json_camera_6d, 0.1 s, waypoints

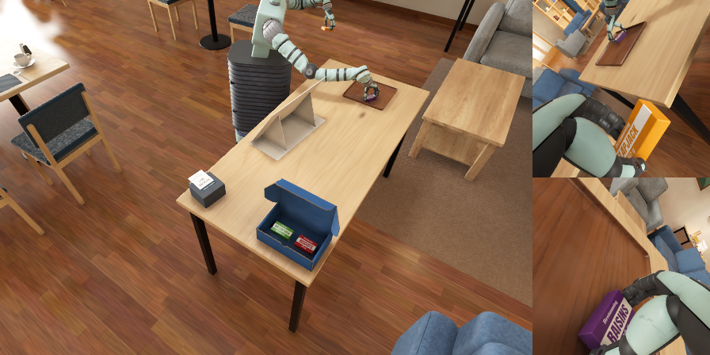R 624 -481 1961, 9 76 64, 89 -35 30, 58, tips 13 3 105, 18 73 105, 3 74 105. L 430 -1034 2263, 1 65 76, -54 -63 55, 31, tips 13 -17 104, 17 -60 105, 4 -60 105. Base. Camera 1195, -1 -65 -76
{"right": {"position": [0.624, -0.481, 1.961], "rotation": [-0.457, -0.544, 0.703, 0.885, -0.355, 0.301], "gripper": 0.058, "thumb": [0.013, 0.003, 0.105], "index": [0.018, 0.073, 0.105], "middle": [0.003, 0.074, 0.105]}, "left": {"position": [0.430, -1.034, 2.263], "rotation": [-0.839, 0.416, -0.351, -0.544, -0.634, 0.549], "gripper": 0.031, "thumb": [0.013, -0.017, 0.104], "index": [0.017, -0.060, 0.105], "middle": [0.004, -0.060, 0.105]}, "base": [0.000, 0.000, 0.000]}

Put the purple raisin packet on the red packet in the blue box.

{"right": {"position": [0.625, -0.490, 1.950], "rotation": [-0.457, -0.550, 0.699, 0.886, -0.354, 0.301], "gripper": 0.043, "thumb": [0.013, 0.020, 0.104], "index": [0.017, 0.062, 0.104], "middle": [0.004, 0.066, 0.104]}, "left": {"position": [0.431, -1.034, 2.262], "rotation": [-0.839, 0.416, -0.351, -0.545, -0.633, 0.550], "gripper": 0.016, "thumb": [0.013, -0.033, 0.100], "index": [0.018, -0.051, 0.103], "middle": [0.003, -0.054, 0.103]}, "base": [0.000, 0.000, 0.001]}
